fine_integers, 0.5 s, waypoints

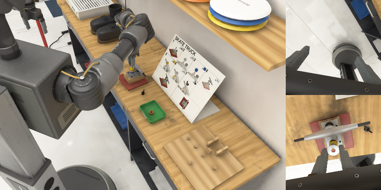R 630 -144 138, 0 0 -100, -58 -81 0, 27. L 510 376 305, 0 0 -100, 0 -100 0, 110. Base. Camera -386 -660 1024, 64 28 -71, 40 -92 -1
62958,-14372,13770,29876,-9645,-7,2721,50966,37596,30475,31412,-2,-9,11000,0,0,0

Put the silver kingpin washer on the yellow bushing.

63017,-14406,12709,29891,-9639,37,2065,50946,37600,30484,31414,-2,-4,11000,-4,0,-2
